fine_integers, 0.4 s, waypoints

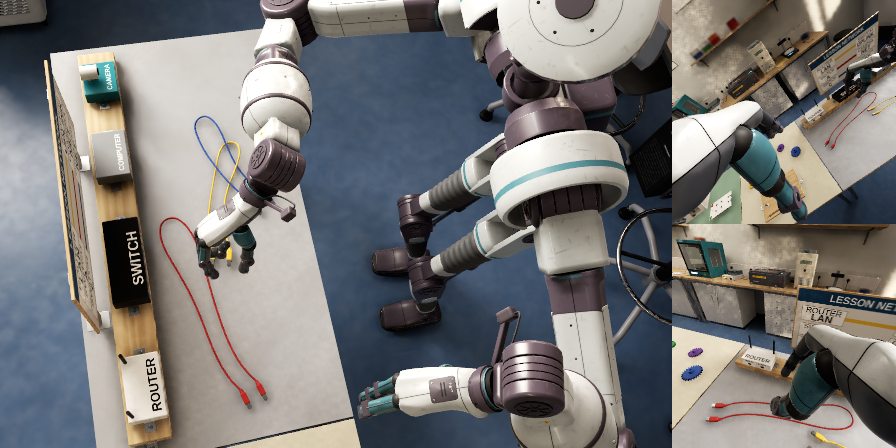R 644 211 271, -2 46 -89, 99 11 3, 25, tips 22 23 154, 23 82 155, 9 54 93. L 373 534 527, 0 0 -100, -100 0 0, 119, tips 21 14 152, 30 -130 154, 6 -130 154. Base. Camera 662 674 1711, -16 -35 -92, -98 13 12
64446,21132,27131,-18403,-20596,-4818,2505,2159,2271,15374,2305,8193,15491,867,5438,9276,37257,53433,52671,22203,-22213,51,11900,2136,1356,15192,2992,-12963,15359,577,-13015,15447,0,0,0

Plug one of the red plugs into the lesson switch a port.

64269,28888,17997,-17897,-21038,-4417,618,2170,3820,15181,2447,7024,15298,867,5438,9176,37244,53470,52684,22202,-22211,71,11900,2136,1356,15192,2992,-12963,15359,577,-13015,15447,-3,-4,1
